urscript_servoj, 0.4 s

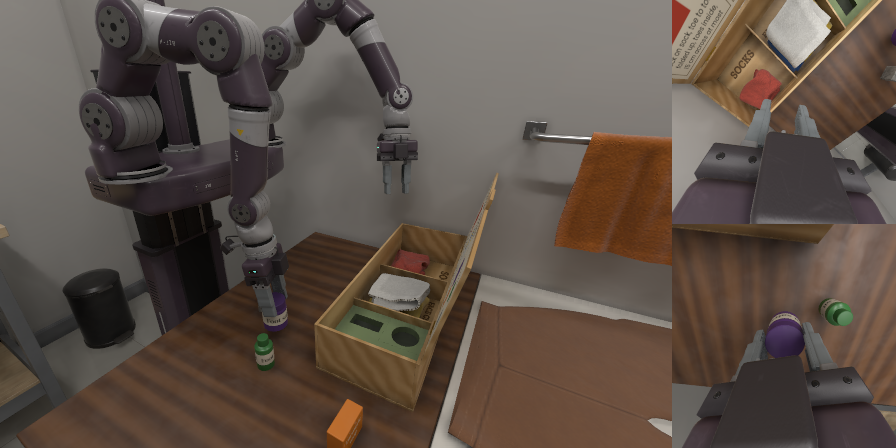R joints -17 30 56 101 -1 -16 0, 323 -109 92, 14 5 -99, 30 -95 0, 51. L joints 13 29 12 107 24 29 -89, 460 239 274, 13 -17 -98, -82 -57 -1, 37. Torso joints 848. Base. Camera 723 -531 532, -46 79 -41, 87 50 -1
servoj([-0.2905, 0.5152, 0.9814, 1.7689, -0.0202, -0.2721, 0.0075]) # right
rq_move(115) # right
servoj([0.2310, 0.5118, 0.2114, 1.8676, 0.4164, 0.5008, -1.5552]) # left
rq_move(155) # left
set_torso([0.848])
set_base([0.000, 0.000, 0.0000])

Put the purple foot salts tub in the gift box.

servoj([-0.2864, 0.3616, 0.9210, 1.8888, -0.0384, -0.1761, 0.0212]) # right
rq_move(130) # right
